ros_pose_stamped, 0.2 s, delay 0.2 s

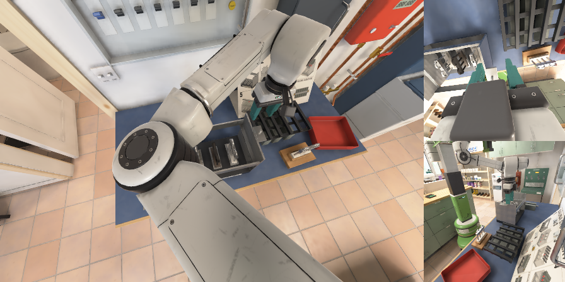R 786 37 254, 1 0 -100, 27 -96 0, 49. Camera 502 197 651, 41 1 -91, 3 -100 0
pose: {position: {x: 0.7861, y: 0.0367, z: 0.2541}, orientation: {x: -0.991, y: -0.136, z: -0.003, w: 0.000}}
gripper: {position: 0.0487}

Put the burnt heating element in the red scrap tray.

pose: {position: {x: 0.7304, y: 0.1253, z: 0.2630}, orientation: {x: -0.991, y: -0.135, z: -0.003, w: 0.002}}
gripper: {position: 0.0397}
